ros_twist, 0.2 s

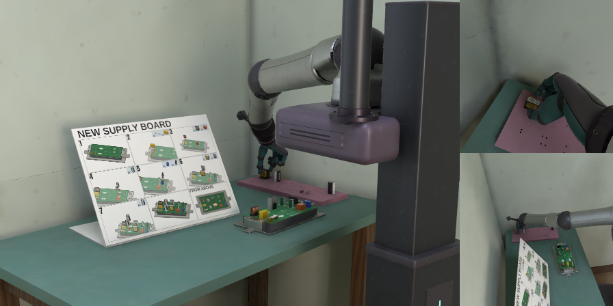R 748 -330 45, 30 4 -95, 12 -99 0, 20, tips 15 22 124, 16 71 125, 6 43 74, -10 40 66, -21 40 59. Base. Camera -822 1009 513, 78 -59 -20, -60 -80 0

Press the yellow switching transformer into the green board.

twist: {linear: {x: 0.000, y: 0.000, z: 0.000}, angular: {x: 0.00, y: 0.00, z: 0.00}}
gripper: {position: 0.020}
thumb: {thumb_x: 0.000, thumb_y: 0.000, thumb_z: 0.000}
index: {index_x: 0.000, index_y: 0.000, index_z: 0.000}
middle: {middle_x: 0.000, middle_y: 0.000, middle_z: 0.000}
ring: {ring_x: 0.000, ring_y: 0.000, ring_z: 0.000}
little: {little_x: 0.000, little_y: 0.000, little_z: 0.000}
cmd_vel: {linear: {x: 0.000, y: 0.000}, angular: {z: 0.00}}
